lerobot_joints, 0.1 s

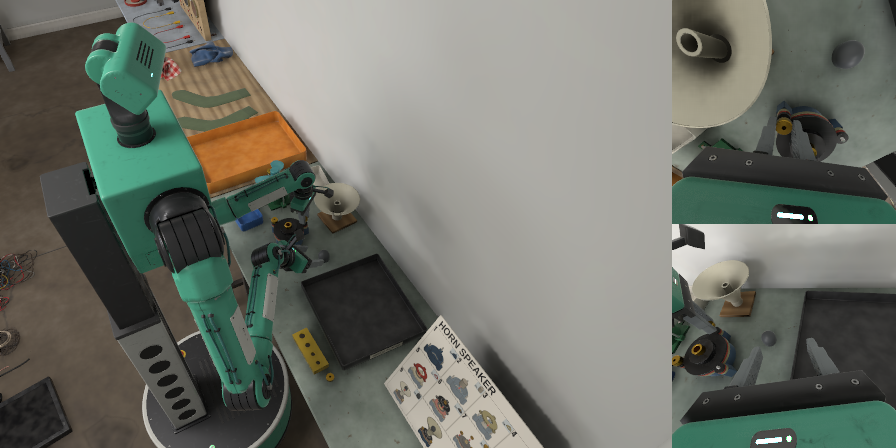R joints -1 28 -55 121 -23 -63 -128, 421 -61 944, 74 20 -64, 26 -97 0, 66. L joints 6 -9 -6 97 -9 -104 135, 493 150 884, -1 1 -100, -77 -64 0, 23. Torso joints 853. Base. Camera 32 -954 2183, 31 59 -75, 88 -47 0
{"right_j1.pos": -0.7, "right_j2.pos": 27.5, "right_j3.pos": -55.2, "right_j4.pos": 120.9, "right_j5.pos": -23.5, "right_j6.pos": -62.5, "right_j7.pos": -127.6, "right_grip.pos": 60, "left_j1.pos": 5.9, "left_j2.pos": -9.1, "left_j3.pos": -6.3, "left_j4.pos": 97.2, "left_j5.pos": -9.1, "left_j6.pos": -104.5, "left_j7.pos": 135.0, "left_grip.pos": 21, "t1.pos": 853.2, "forward.pos": 0.0, "left.pos": 0.0, "turn_left.pos": 0.0}

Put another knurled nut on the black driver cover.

{"right_j1.pos": -0.7, "right_j2.pos": 27.5, "right_j3.pos": -55.2, "right_j4.pos": 120.9, "right_j5.pos": -23.5, "right_j6.pos": -62.5, "right_j7.pos": -127.6, "right_grip.pos": 60, "left_j1.pos": 5.7, "left_j2.pos": -9.1, "left_j3.pos": -6.1, "left_j4.pos": 96.3, "left_j5.pos": -9.0, "left_j6.pos": -103.2, "left_j7.pos": 135.0, "left_grip.pos": 0, "t1.pos": 853.2, "forward.pos": 0.2, "left.pos": 0.1, "turn_left.pos": 0.0}
